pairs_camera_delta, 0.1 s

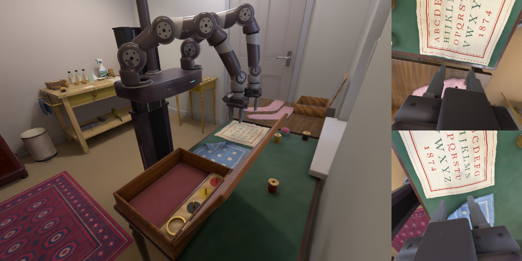R 216 -62 947, 5 88 47, 78 26 -57, 46. L 341 -142 1085, 6 88 47, -79 -25 56, 46. Base. Camera 1269, -6 -88 -47

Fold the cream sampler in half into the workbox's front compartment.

R: position x=+2 y=+23 z=+10 rotation rx=+0.0 ry=-0.5 rz=-0.2 | L: position x=+0 y=+23 z=+10 | base forward=+0 left=+0 turn_left=+0.0
